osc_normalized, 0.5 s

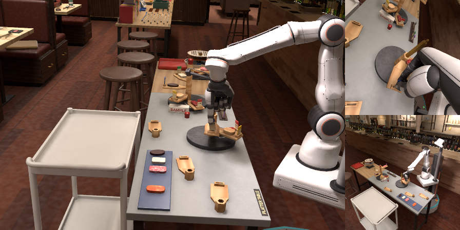R 492 128 156, -6 15 -99, 25 -96 -16, 0, tips 22 57 176, 23 76 179, 9 64 89, -15 61 79, -31 59 72. Base. Camera -89 1497 789, 45 -80 -39, -86 -51 5

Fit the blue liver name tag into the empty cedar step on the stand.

[0.000, -0.004, -0.012, 0.000, 0.000, 0.000, 1.00, 0.000, 0.000, 0.000, 0.000, 0.000, 0.000, 0.000, 0.000, 0.000, 0.000, 0.000, 0.000, 0.000, 0.000, 0.000, 0.000, 0.000, 0.000]
